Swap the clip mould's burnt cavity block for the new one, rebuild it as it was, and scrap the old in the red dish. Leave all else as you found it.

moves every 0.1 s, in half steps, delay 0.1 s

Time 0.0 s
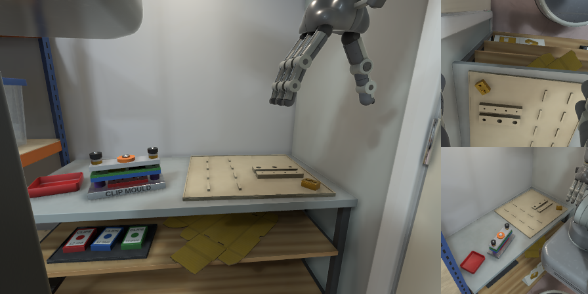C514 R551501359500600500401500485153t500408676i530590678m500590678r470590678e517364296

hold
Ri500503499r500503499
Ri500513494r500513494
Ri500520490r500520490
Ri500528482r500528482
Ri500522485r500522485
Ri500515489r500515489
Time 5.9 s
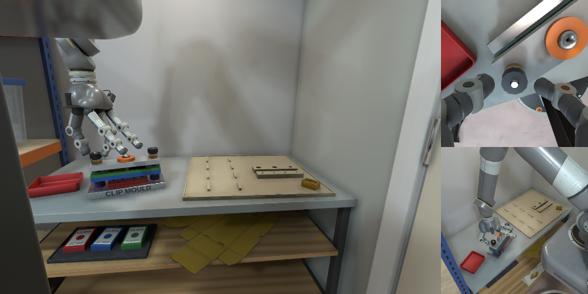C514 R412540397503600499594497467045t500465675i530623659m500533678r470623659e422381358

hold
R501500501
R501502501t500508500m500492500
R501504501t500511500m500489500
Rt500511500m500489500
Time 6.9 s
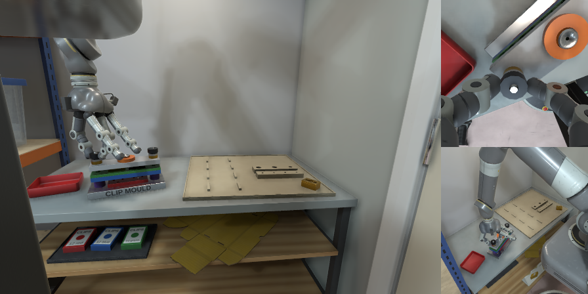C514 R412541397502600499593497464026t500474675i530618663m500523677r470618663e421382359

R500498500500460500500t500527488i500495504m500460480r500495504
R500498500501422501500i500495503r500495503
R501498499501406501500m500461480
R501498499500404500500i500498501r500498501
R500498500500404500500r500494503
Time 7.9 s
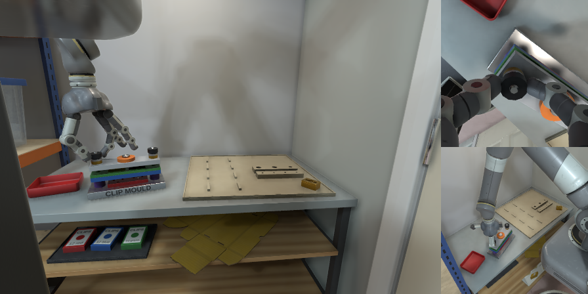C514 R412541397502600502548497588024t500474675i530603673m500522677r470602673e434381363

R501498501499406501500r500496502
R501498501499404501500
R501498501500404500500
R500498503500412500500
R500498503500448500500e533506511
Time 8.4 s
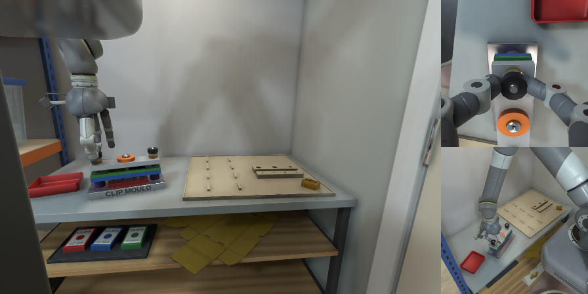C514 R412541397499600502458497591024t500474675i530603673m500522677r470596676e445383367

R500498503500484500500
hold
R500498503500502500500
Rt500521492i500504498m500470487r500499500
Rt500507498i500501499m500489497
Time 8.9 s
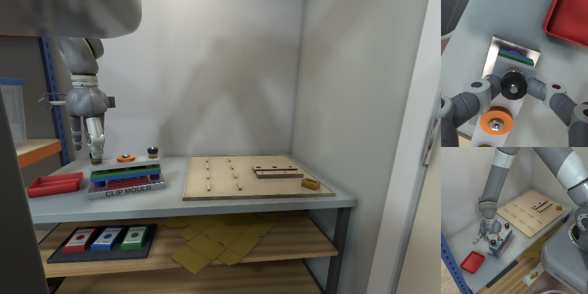C514 R412541397498600502437497578024t500474675i530603673m500522677r470596676e449384368

R500500503t500499500i500501500m500501500r500501500
Rt500498500i500499501m500502500r500501500
Rt500498500i500496503m500503500
Rt500497500m500504500
R499500501t500493500i500510493m500508500r500514492
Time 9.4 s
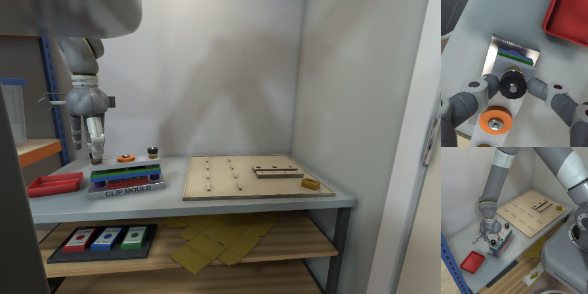C514 R412541397498600502437497578030t500471675i530604673m500524677r470596676e449384368

R490498505506500505500t500492500i500510493r500517490
R484498515510500509500t500495501i500518487m500506501r500516490
R501498535507502507500i500513491r500515489
R515498556503504503500r500513490
R504500565501504501500t500506499i500513489
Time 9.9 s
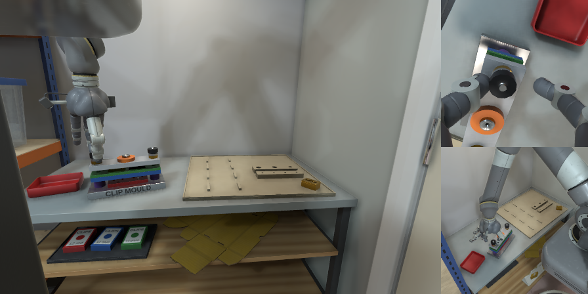C514 R412541402495600507439491578052t500458677i530614666m500533678r470617663e451384369

R481502555500504500500t500508499i500506494
R458500524500504500500t500507499i500506494r500502498
R448498492501504501500t500502500
R455498463501504501500i500503498
R468500442501506499500
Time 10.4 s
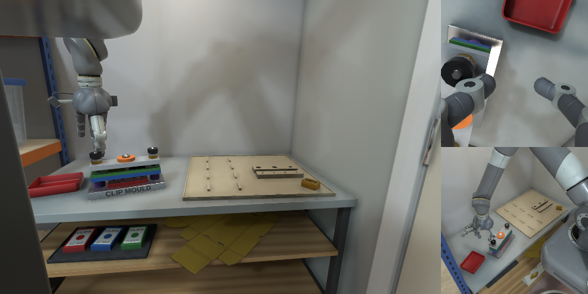C514 R405541411494600507441490580043t500467675i530623658m500533678r470624658e448388371

R493502435t500494501
R522502445500504500500t500493501
R545500476499504501500
R555500504499506501500t500498500
R550500534
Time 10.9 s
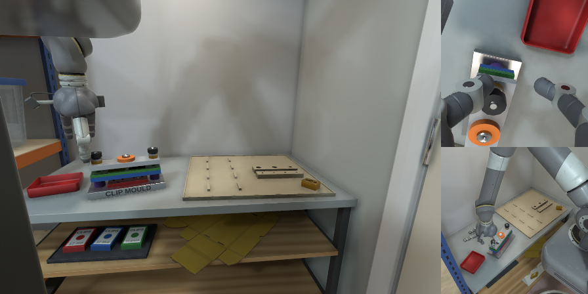C514 R405541398494600508444490582046t500464676i530625657m500533678r470624657e441382366

R541500560501504499500t500502500
R513500567t500506499
R484500558500504500500t500507499e522526520
R459498528t500507499e495520512
R450498499500504500500t500502500
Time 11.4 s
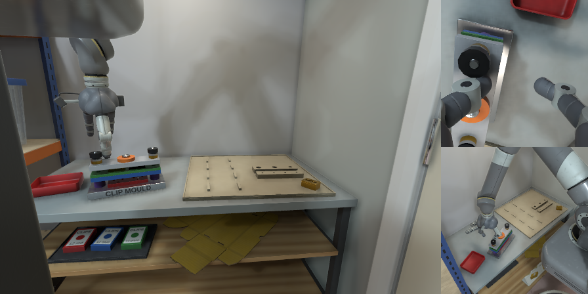C514 R411541410495600508447491585047t500463676i530625657m500533678r470624657e451386370

R451498468
R461500444500504500500
R487502436500506500500t500495501
R518502444t500493501
R542500470501504501500t500493501
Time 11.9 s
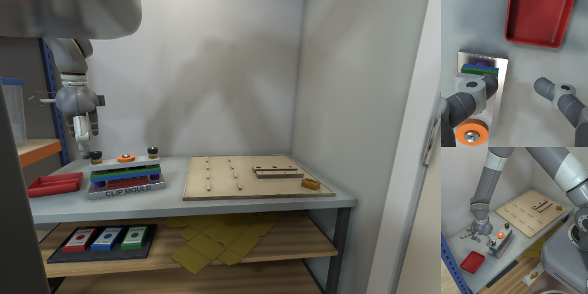C514 R401540402495600508450491586042t500468675i530625657m500533678r470624657e441384367

R554498499500504500500t500498500
R553500531499504499500
R545500555500504500500t500502500
R520500565t500506500
R488500559500504500500t500507499
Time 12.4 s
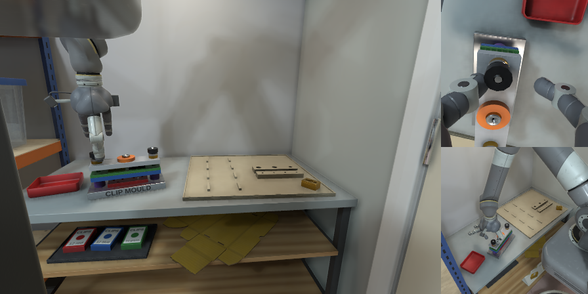C514 R413540404496600508454491588052t500458676i530625657m500533678r470624657e448383367

R461500532t500506499
R449498503500504500500t500502500
R450498472
R458500447501504501500t500498501
R482502436500506500500t500495501e460478478
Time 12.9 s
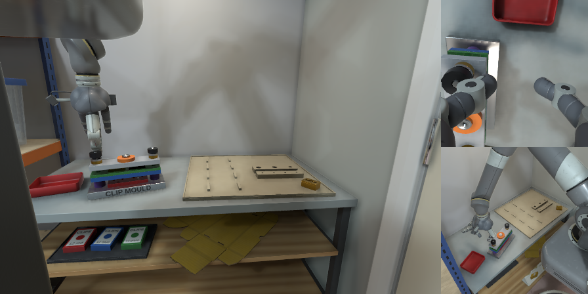C514 R405540410496600508456491589041t500469675i530625657m500533678r470624657e445386369

R512502441t500493501e478478480
R539500468500504500500t500494501e503482487
R554498497500504500500t500498500e527488497
R555500525500504500500e546502508
R549500551500504500500
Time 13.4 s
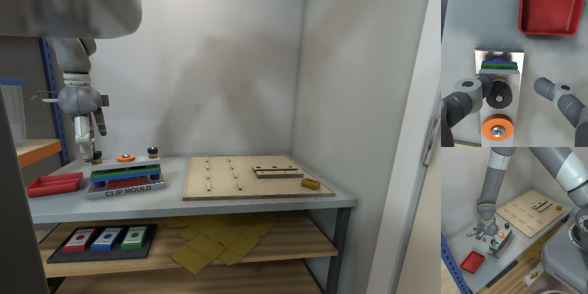C514 R408540399496600509460491591048t500462676i530625657m500533678r470624657e441381365

R525500565500504500500t500505499
R495500560t500507499
R464498535500504500500t500507499
R448498507t500502500
R445498478501504501500
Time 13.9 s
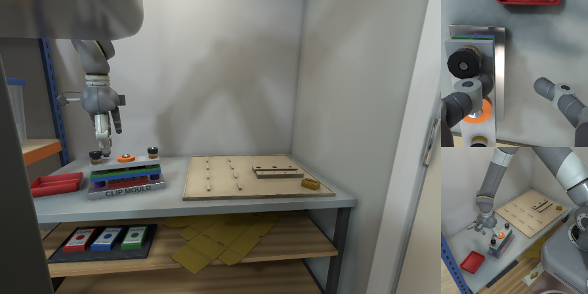C514 R412540412497600508464491593045t500465676i530625657m500533678r470624657e449386369

R453500453
R476502439501504499500t500495501
R506502442501506499500t500494501
R537500461t500493501
R551498484499502501500t500497500
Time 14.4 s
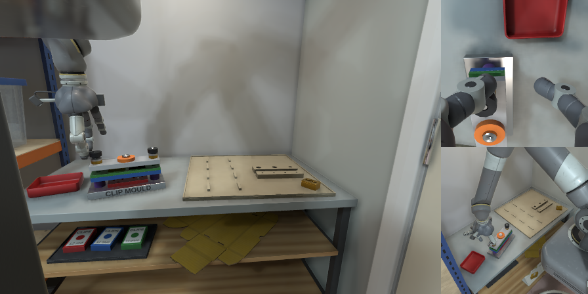C514 R403540401497600509467490594044t500466676i530625657m500533678r470624657e437382365

R543500490491502498500t500499500
R526498488486502495500
R508498491t500501500e533508514
Re515504508
Rt500501500
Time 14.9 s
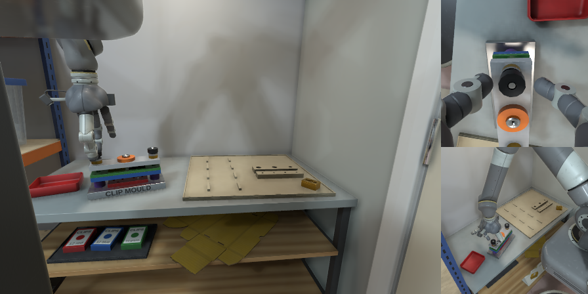C514 R412539397499600503468497595047t500463676i530625657m500533678r470624657e446382366

R500500500
R500500503
R494502510506500502500
R493504520513500503500
R512502532
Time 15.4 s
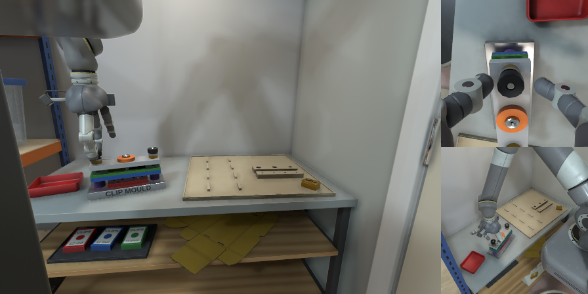C514 R411540398498600505469495595046t500464676i530625657m500533678r470624657e445382366

R531500546504500501500
R526500561t500506499
R500500561t500508499
R467498537t500508499
R447498509t500503500
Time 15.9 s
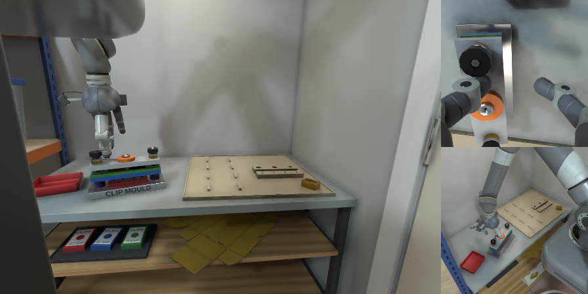C514 R415540410497600509469491594047t500463676i530625657m500533678r470624657e449384369

R443498479t500499500
R452500455
R475502441t500494501
R505502440t500493501
R536500462t500493501
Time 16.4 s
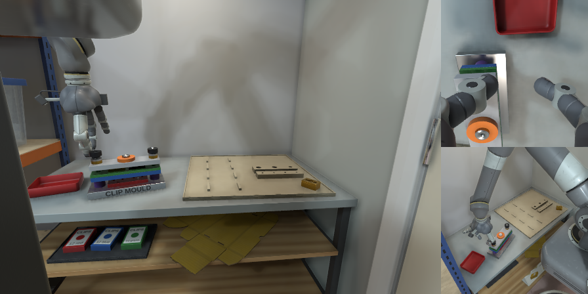C514 R402540405497600509468491594041t500469675i530625657m500533678r470624657e440384367

R553498491t500498500
R558500519
R551500545
R526500561t500506500
R498500560t500508499
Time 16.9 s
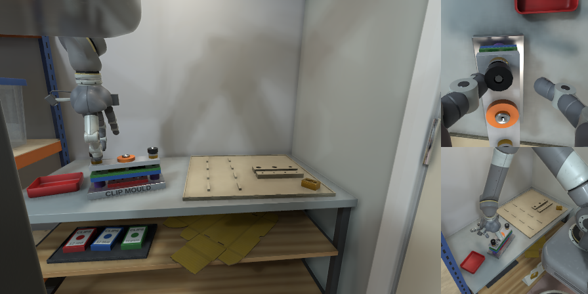C514 R414539403497600509469491595052t500458676i530625657m500533678r470624657e445382366

R467500537t500508499e505522515
R447498512t500506499
R443498479t500501500
R449500455
R474502442t500495501
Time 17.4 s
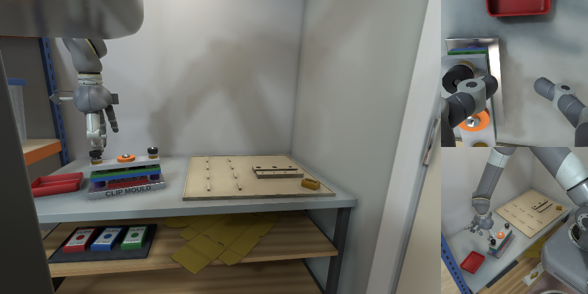C514 R407539411497600509468491594040t500470675i530625657m500533678r470624657e445385369

R505500443t500494502
R533498465t500495501
R552498490t500496501
R555500519t500498500
R550500546
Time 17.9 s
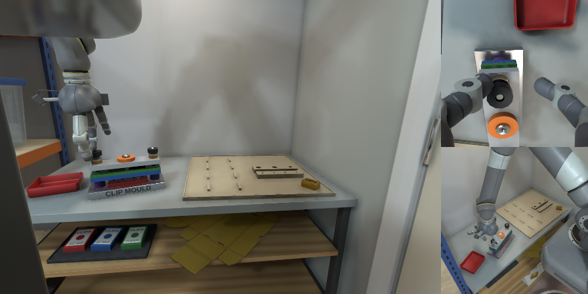C514 R409539399497600509469490594048t500462676i530625657m500533678r470624657e441380365

R524502561t500504499
R494500558t500506499
R467500535t500505499
R450498509
R446500479t500501500
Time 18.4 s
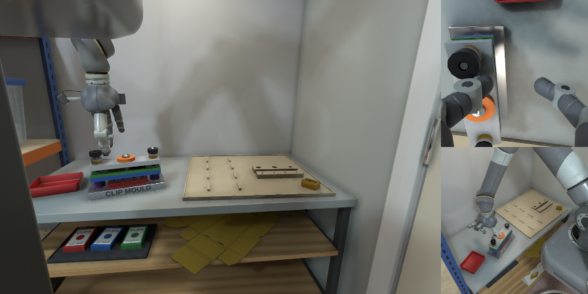C514 R412539412497600509469491595046t500464676i530625657m500533678r470624657e449385369

R452500455t500498501
R475500441t500495501
R505500443t500494501
R533500465t500495501e508482488
R550500491t500498500
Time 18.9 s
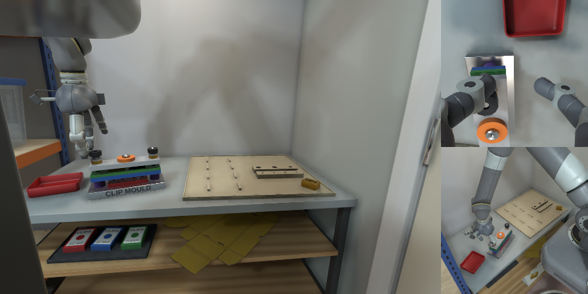C514 R404539401497600509469490594044t500466676i530625657m500533678r470624657e438382365

R557500521
R550500546
R522500560t500505500
R494500558
R467500535t500505500
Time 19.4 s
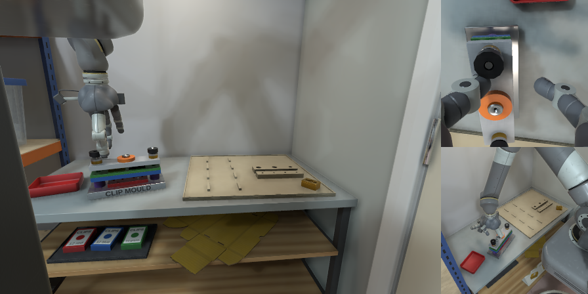C514 R416539407497600509469490594048t500462676i530625657m500533678r470624657e449383367

R450498509t500503500
R445498481t500500499
R452500455t500497500
R477502442
R505502443t500494501
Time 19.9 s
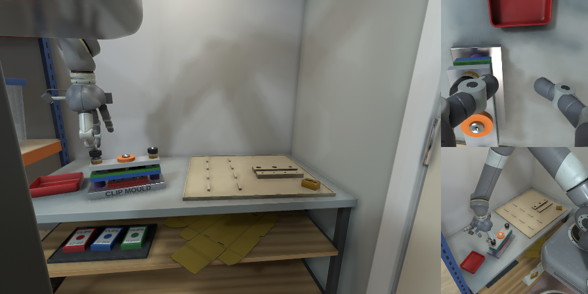C514 R403539408497600509468491594041t500469675i530625657m500533678r470624657e442384368

R532500464t500495501
R549500484t500497501
R542498489491500498500
R523496489487500497500t500501500e555510516
R509498492490500496500e536510513
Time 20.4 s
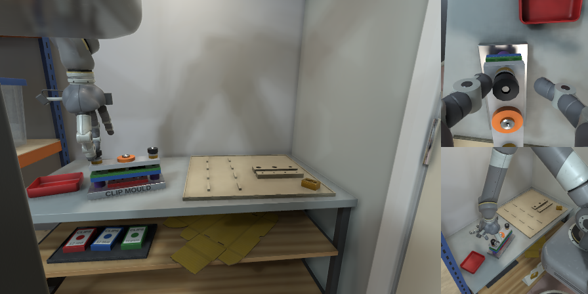C514 R411539398498600507468493595048t500462676i530625657m500533678r470624657e443380365

Rt500502500e512504505
hold
hold
R500502500t500505500m500496500
R500506500t500512500m500489500
